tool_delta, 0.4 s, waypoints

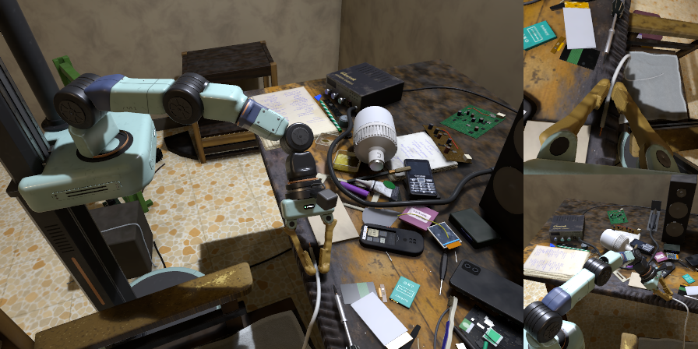R 51 532 382, 9 73 -68, -99 1 -12, 5. Camera 548, -5 64 77, 100 8 0

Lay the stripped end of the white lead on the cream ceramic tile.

R511497486500499500497
